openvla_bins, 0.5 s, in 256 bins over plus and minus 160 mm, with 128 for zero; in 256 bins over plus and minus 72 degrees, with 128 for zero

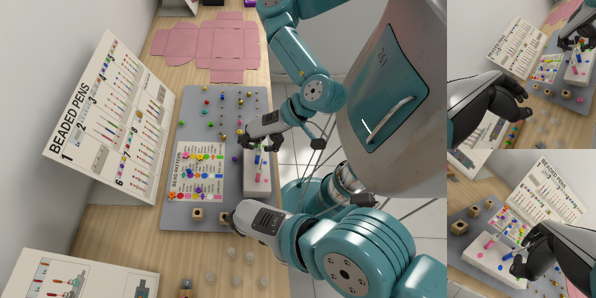R 92 2 653, 1 55 84, -99 -11 8, 12, tips 18 27 106, 17 66 108, 7 43 74. L 54 149 437, 1 55 84, 85 44 -29, 20, tips 15 -29 125, 24 -64 125, 7 -65 126. Base. Camera 660, -1 -55 -84

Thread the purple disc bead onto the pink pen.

110 101 81 128 128 128 40 128 126 128 128 130 128 128 128 128 128 128 128 128 128 128 54 128 128 128 128 128 128 128 128 128 128 128 128
